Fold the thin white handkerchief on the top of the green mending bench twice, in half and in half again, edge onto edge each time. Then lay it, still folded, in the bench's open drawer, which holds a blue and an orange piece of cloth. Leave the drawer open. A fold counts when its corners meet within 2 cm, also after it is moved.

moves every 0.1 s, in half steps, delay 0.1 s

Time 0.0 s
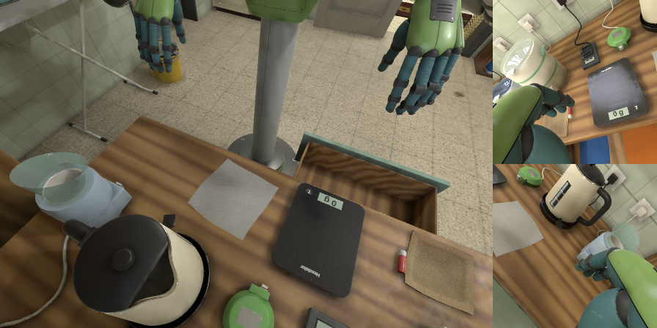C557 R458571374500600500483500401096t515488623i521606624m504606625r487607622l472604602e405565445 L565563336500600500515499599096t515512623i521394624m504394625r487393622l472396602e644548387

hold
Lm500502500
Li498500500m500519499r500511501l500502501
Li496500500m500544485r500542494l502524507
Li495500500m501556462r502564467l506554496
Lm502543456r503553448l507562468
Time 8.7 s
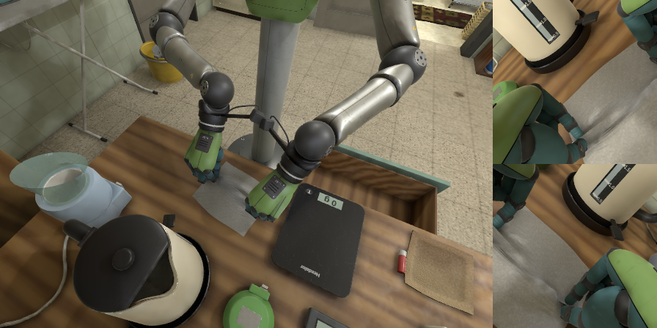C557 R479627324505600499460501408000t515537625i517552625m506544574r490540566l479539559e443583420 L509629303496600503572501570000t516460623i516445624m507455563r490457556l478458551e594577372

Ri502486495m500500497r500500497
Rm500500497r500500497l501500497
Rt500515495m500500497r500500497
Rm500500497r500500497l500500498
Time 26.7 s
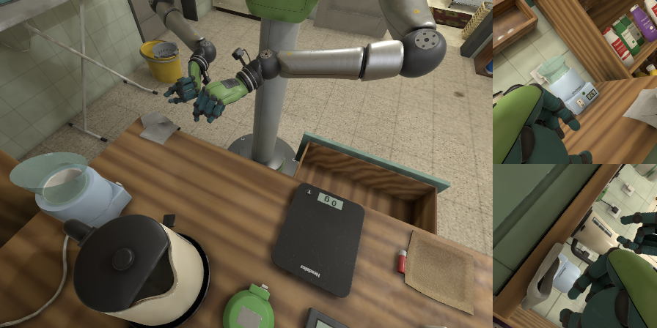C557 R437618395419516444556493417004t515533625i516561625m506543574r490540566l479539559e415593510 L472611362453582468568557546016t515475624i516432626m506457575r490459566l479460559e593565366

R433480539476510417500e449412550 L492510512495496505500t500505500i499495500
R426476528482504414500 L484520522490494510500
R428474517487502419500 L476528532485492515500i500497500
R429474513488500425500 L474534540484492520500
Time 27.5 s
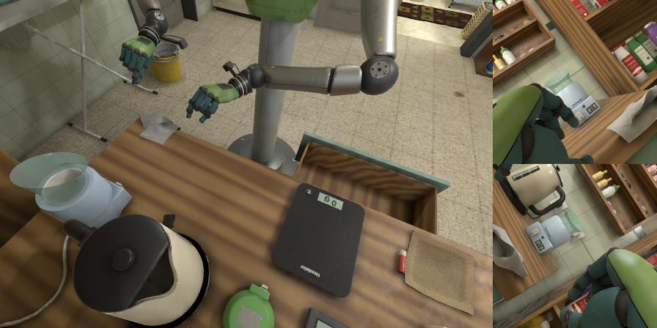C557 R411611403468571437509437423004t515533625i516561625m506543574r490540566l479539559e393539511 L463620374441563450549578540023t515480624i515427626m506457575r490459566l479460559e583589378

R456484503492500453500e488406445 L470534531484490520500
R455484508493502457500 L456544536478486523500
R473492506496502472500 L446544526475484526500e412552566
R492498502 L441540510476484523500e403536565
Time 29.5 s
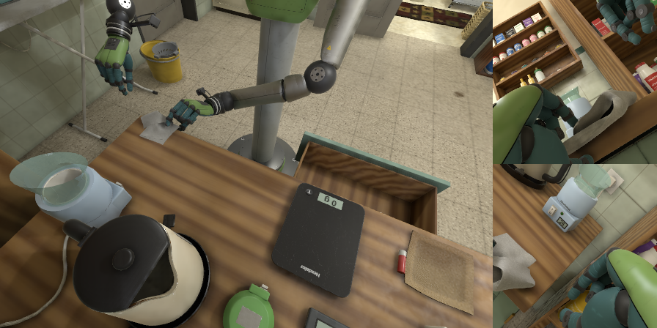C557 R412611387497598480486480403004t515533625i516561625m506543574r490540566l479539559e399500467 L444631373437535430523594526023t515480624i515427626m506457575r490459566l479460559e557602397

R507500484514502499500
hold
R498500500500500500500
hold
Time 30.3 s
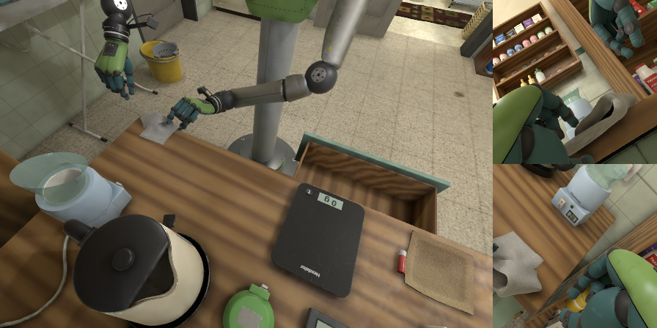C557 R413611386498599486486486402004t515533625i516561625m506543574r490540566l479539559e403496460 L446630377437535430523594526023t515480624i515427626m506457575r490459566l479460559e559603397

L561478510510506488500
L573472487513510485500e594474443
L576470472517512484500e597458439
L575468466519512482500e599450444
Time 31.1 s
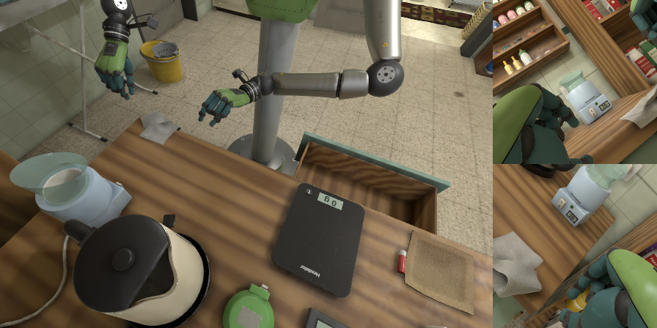C557 R413611386498599486486486402004t515533625i516561625m506543574r490540566l479539559e402496460 L474621370440561449546579540023t515480624i515427626m506457575r490459566l479460559e595588379

hold
hold
L498500498500500500500
L500500500
R498500500 L500500500
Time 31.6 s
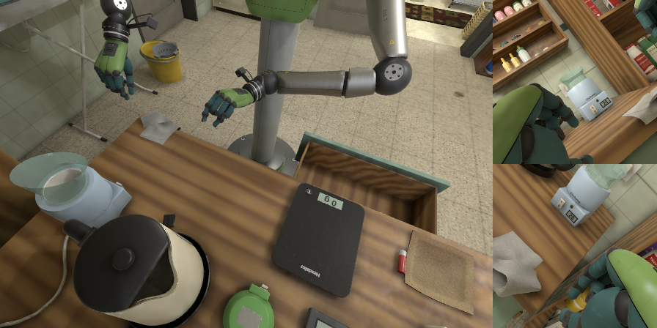C557 R413611386498599486486486402004t515533625i516561625m506543574r490540566l479539559e402496460 L475620369440562449547579540023t515480624i515427626m506457575r490459566l479460559e595587379

R495498503498500502500e496502509
R487494505499500506500e493502516
R479492508498500509500
R472492512496500511500
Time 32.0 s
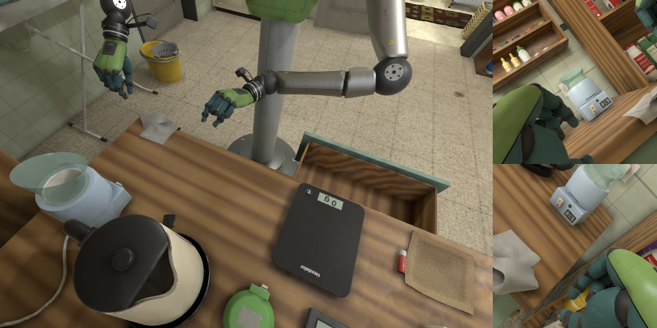C557 R411610386495599485486485402004t515533625i516561625m506543574r490540566l479539559e401496463 L475620369440562449547579540023t515480624i515427626m506457575r490459566l479460559e595588379

R465492518495500515500e489506533
R459490521495500517500e485510544
R456490524496500519500e486510548
R455490528497502523500e486512550
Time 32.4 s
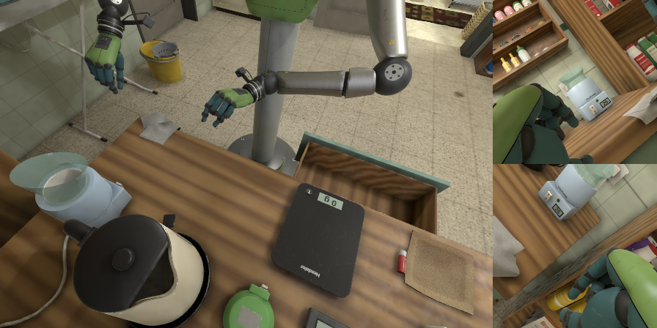C557 R402608390483597482488480403004t515533625i516561625m506543574r490540566l479539559e398498472 L475620369440562449547579540023t515480624i515427626m506457575r490459566l479460559e595588379

R454492532497502525500e485518554
R453494539499502527500e484524561
R454498542502502528500e485530563
R459504546504502528500e487536564
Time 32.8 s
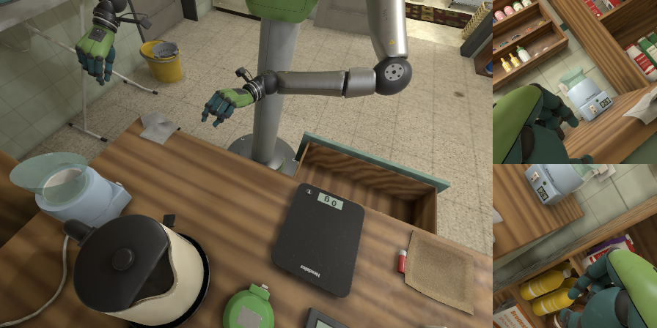C557 R391606398465592481491477403004t515533625i516561625m506543574r490540566l479539559e395503485 L475620369440562449547579540023t515480624i515427626m506457575r490459566l479460559e595588379

R463508547506502529500e487544564
R471512547510502529500e489550564
R481518547514500528500e492558561
R489524545518498527500e493564555
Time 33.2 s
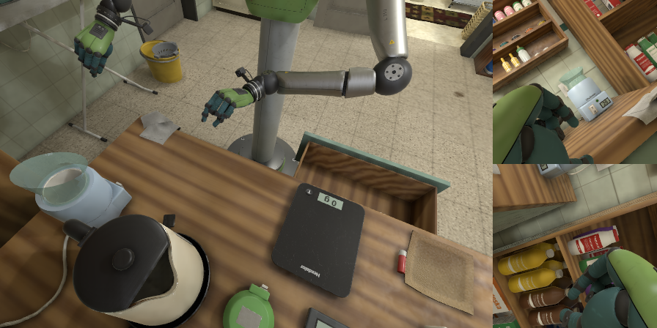C557 R383608408445583487494481402004t515533625i516561625m506543574r490540566l479539559e393514500 L475620369440562449547579540023t515480624i515427626m506457575r490459566l479460559e595588379

R500528541519496525500e496570548
R509532535523494524500e499576543
R516532529528490525500e501578533
R523532522532484524500e503576524
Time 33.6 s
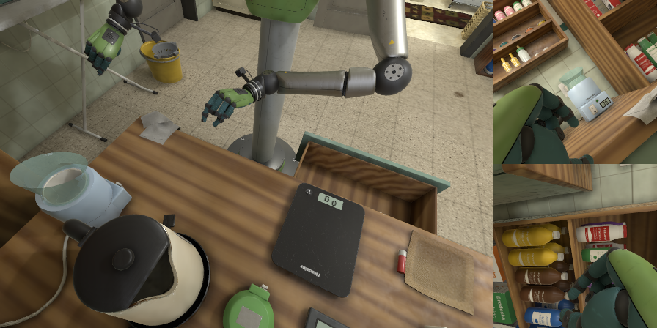C557 R383614417431572497500496400004t515533625i516561625m506543574r490540566l479539559e392530509 L475620369440562449547579540023t515480624i515427626m506457575r490459566l479460559e595588379

R530532514534480524500
R532530508535476521500
R537528502537472521500e506566501
R540522496537468521500e504558491
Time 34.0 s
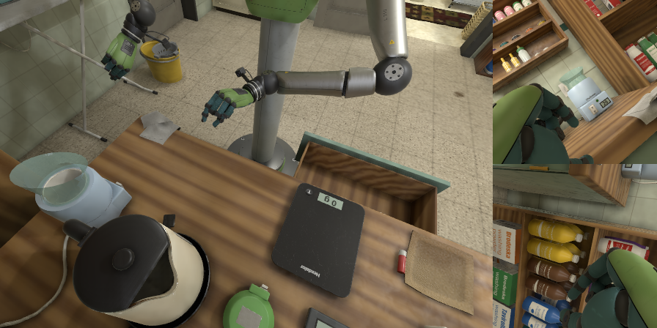C557 R389620421420560503514523404004t515533625i516561625m506543574r490540566l479539559e393547511 L475620369440562449547579540023t515480624i515427626m506457575r490459566l479460559e595588379

R540518487536464523500e505558487
R544520485537460521500
R547514480537458521500
R548512476535456521500
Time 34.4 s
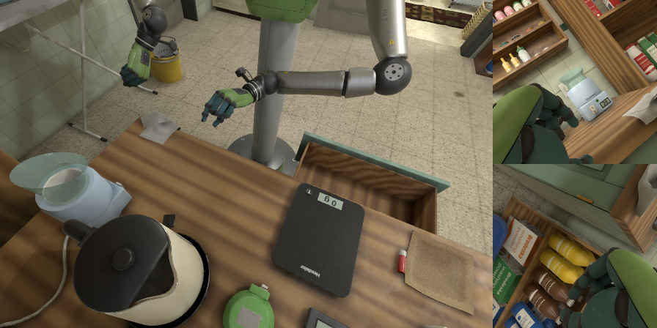C557 R398624418412546494533552421004t515533625i516561625m506543574r490540566l479539559e395560507 L475620369440562449547579540023t515480624i515427626m506457575r490459566l479460559e595588379

R551508471533454520500
R553506468531452520500
R555502468531450520500e506536460
R556500466529450520500
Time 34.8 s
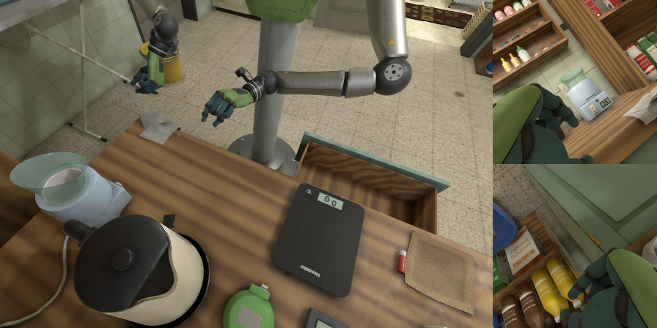C557 R409625410411536472545574451004t515533625i516561625m506543574r490540566l479539559e397570500 L475620369440562449547579540023t515480624i515427626m506457575r490459566l479460559e595588379

R554498464526452519500
R554496466525452519500
R552494467523452520500
R553492468518454519500
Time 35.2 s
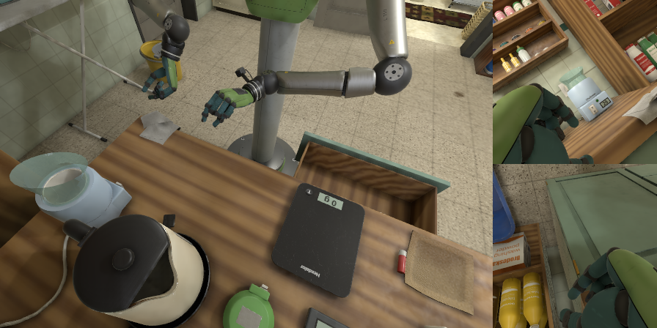C557 R422625402420531448545588484004t515533625i516561625m506543574r490540566l479539559e399576491 L475620369440562449547579540023t515480624i515427626m506457575r490459566l479460559e595588379

R551490471518456519500
R547490472516458517500
R544492474513462516500
R543492479513464516500
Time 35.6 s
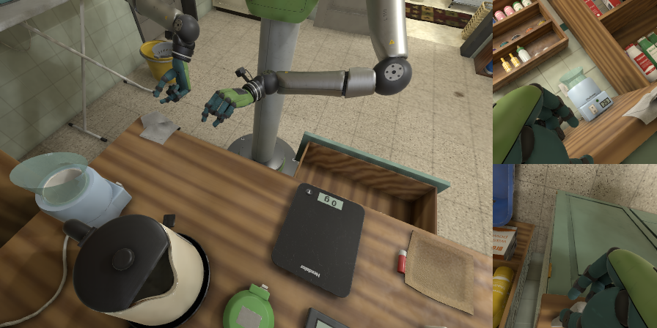C557 R433623395437530428534594509004t515533625i516561625m506543574r490540566l479539559e401580482 L475620369440562449547579540023t515480624i515427626m506457575r490459566l479460559e595588379

R537492482511468514500
R531492483508474511500
R526494488506478509500e508510482
R522494489506482509500
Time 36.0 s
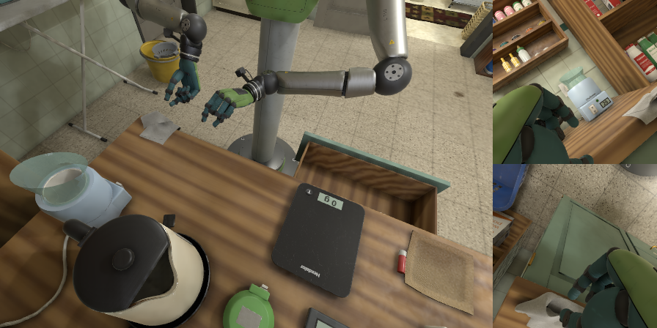C557 R441621391450530419522595522004t515533625i516561625m506543574r490540566l479539559e402581478 L475620369440562449547579540023t515480624i515427626m506457575r490459566l479460559e595588379

R517496492504486507500
R511498496503490504500
R506498499502494502500
hold
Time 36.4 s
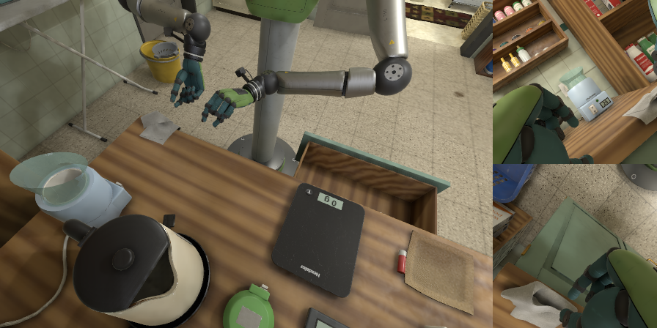C557 R445620389458531415514595528004t515533625i516561625m506543574r490540566l479539559e403582475 L475620369440562449547579540023t515480624i515427626m506457575r490459566l479460559e595588379

R500500500
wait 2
R497504495
R495506487
R492510479
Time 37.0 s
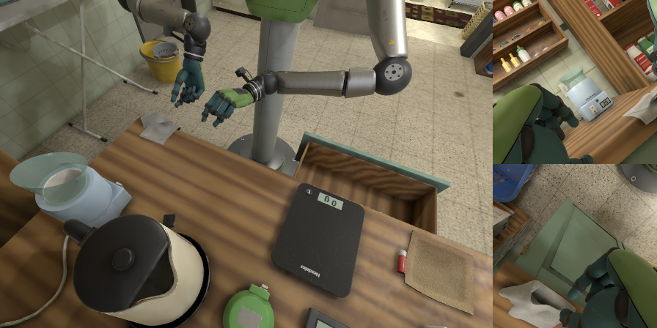C557 R445621388458531415514595528004t515533625i516561625m506543574r490540566l479539559e403582474 L475620369440562449547579540023t515480624i515427626m506457575r490459566l479460559e595588379

R488512474
R488512472
R488512472
R490510471
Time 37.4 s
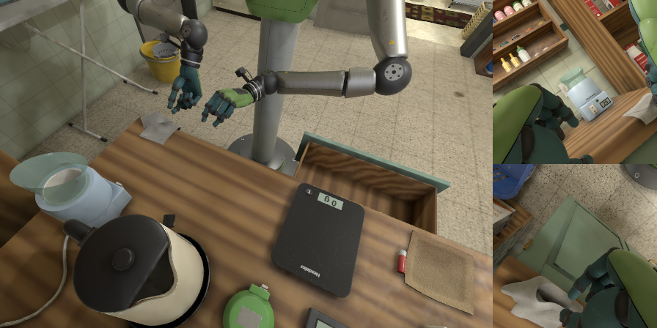C557 R442623382458531415514595528004t515533625i516561625m506543574r490540566l479539559e404582472 L475620369440562449547579540023t515480624i515427626m506457575r490459566l479460559e595588379

R490506471
R492504473
R495502478
R501502484
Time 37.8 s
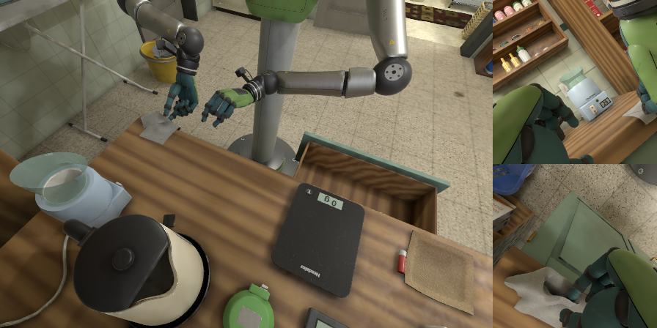C557 R440625376458531415514595528004t515533625i516561625m506543574r490540566l479539559e405583469 L475620369440562449547579540023t515480624i515427626m506457575r490459566l479460559e595588379

R506502491
hold
R502500500
hold
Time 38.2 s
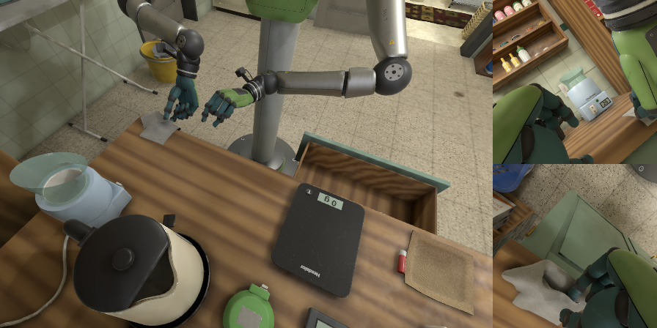C557 R441625374458531415514595528004t515533625i516561625m506543574r490540566l479539559e405584467 L475620369440562449547579540023t515480624i515427626m506457575r490459566l479460559e595588379

hold
R497498496511500496500
R497498495524500489500
R498496492530500486500
R499496494528500486500t500503500i500498500
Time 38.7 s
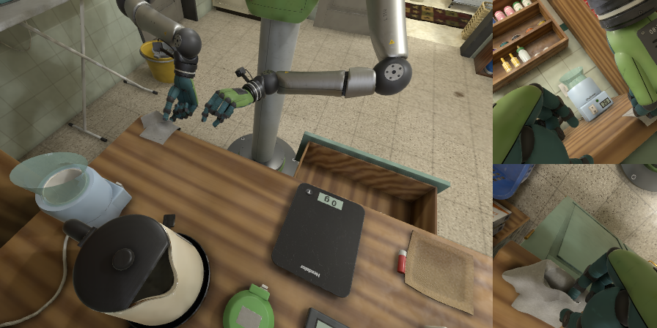C557 R441625374460543419519590539004t515533625i516561625m506543574r490540566l479539559e405582463 L475620369440562449547579540023t515480624i515427626m506457575r490459566l479460559e595588379

R500498498517500492500t499505500i500496500
R500502500t499505500i500496500
R500506502t500505500i501495500
R500506500t500505500i500495500
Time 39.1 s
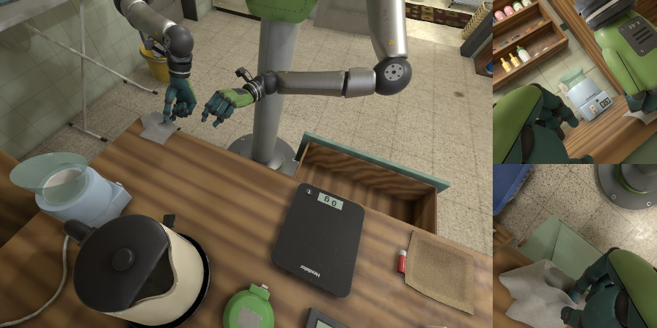C557 R441625374463553424523585548000t515537625i516557625m506543574r490540566l479539559e406581461 L475620369440562449547579540023t515480624i515427626m506457575r490459566l479460559e595588379

Rt500505500i500495500
Rt500506500i500495500
Rt500507499i501494499
Rt500508499i501493498
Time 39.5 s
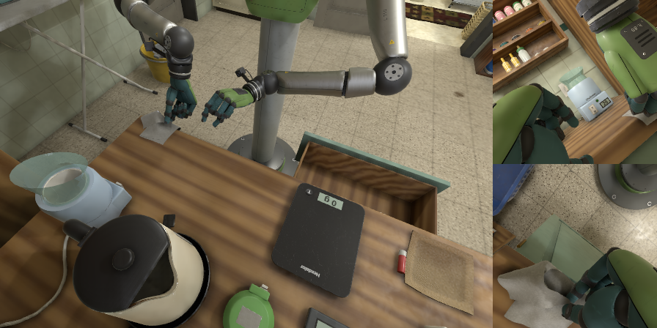C557 R441626374462553424523585548000t515540626i516555626m506543574r490540566l479539559e406581461 L475620369440562449547579540023t515480624i515427626m506457575r490459566l479460559e595588379

Rt501506498i501494498
Rt501510497i502490497m500500499r500500499l500500499
Rt502516495i503484495m500500497r500500497l500500497
Rt502518494i503482494l501500497
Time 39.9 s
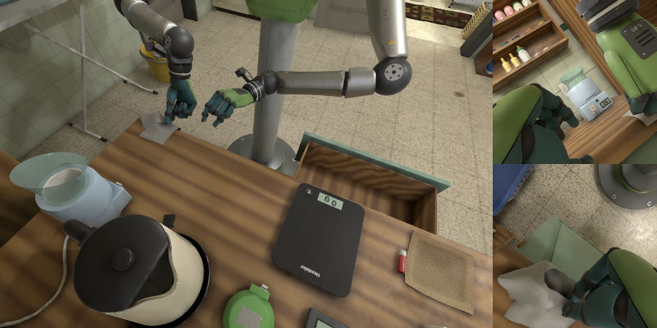C557 R441626374462553424523585548000t515540626i516555626m506543573r490540565l479539559e406581461 L475620369440562449547579540023t515480624i515427626m506457575r490459566l479460559e595588379

Rm500500497r500500497
Rm500500497r500500497l501501498
R500500502500500498500m500500497l500500498
R500496502492502491500m500500497r500500497l500500498
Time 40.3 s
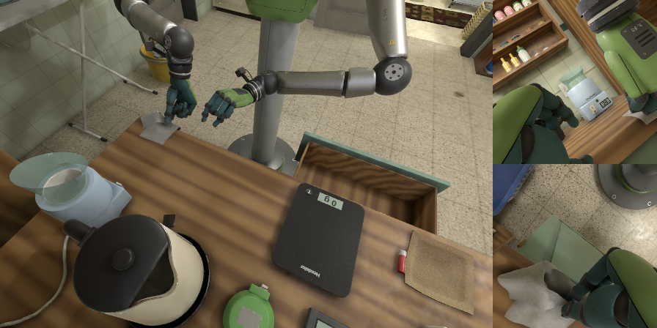C557 R441626374463553424523585548000t515539626i517553626m506543569r490540561l479540556e406581461 L475620369440562449547579540023t515480624i515427626m506457575r490459566l479460559e595588379

R498492502484502483500m500500497r500500497l500500498
R495486505474504475500m500500497l500501498
R495482505466506466500m500500497r500501498l500501498
R491478508458510456500r500501498l500501498
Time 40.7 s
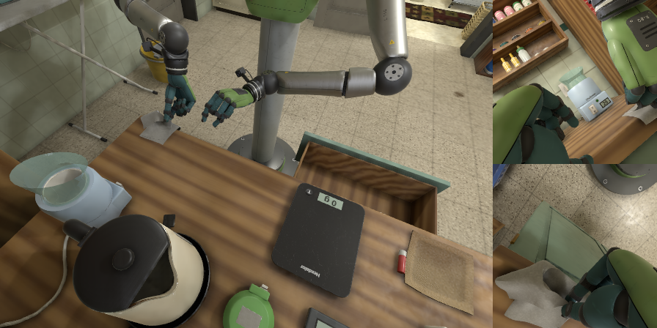C557 R440623374468546417537586534000t515539626i517553626m506543566r490540558l479540553e402579473 L475620369440562449547579540023t515480624i515427626m506457575r490459566l479460559e595588379

R486474511452514447500m500501498
R482474514452518445500r500501499l500501499
R480476512451522443500l500501499
R476480513453524440500m500501499r499502499e511500592
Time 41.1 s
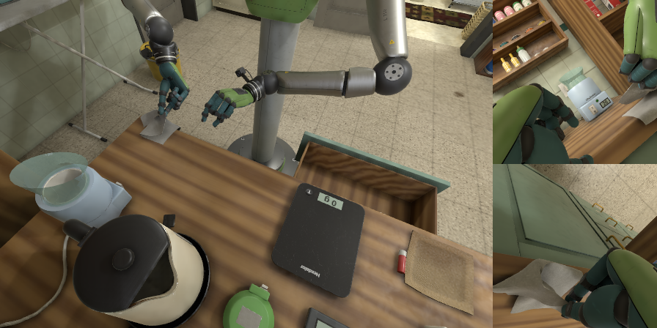C557 R437617376471527408570571499000t515539626i517553626m506544563r490541557l478541551e398574495 L475620369440562449547579540023t515480624i515427626m506457575r490459566l479460559e595588379

R475484516457524440500e532528585
R473486516460526437500e552554581
R469490517464526436500e567568574
R465494520468528435500
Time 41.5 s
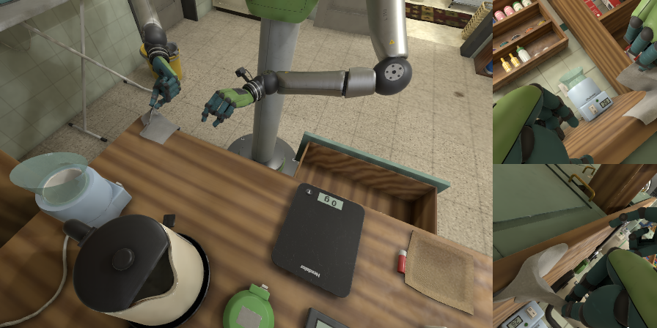C557 R432613379463513408591527468000t515539626i517553626m506545563r490543556l478542551e408583512 L475620369440562449547579540023t515480624i515427626m506457575r490459566l479460559e595588379

R463496520472530434500
R465502518475528432500
R467504517477526431500e571554528
R470508514481524430500e568550520
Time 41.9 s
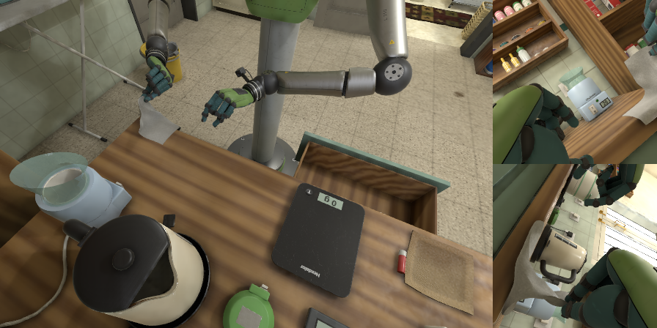C557 R424613384452517414582473449000t515539626i517553626m506545563r490543556l478542551e422595520 L475620369440562449547579540023t515480624i515427626m506457575r490459566l479460559e595588379

R472512514485522428500e556538515 L498500502
R472514514489518427500e545528511 L487506507498498502500
R474516514490514424500e539522508 L475514516495496505500
R478520511490512424500e526514505 L461520527490496510500
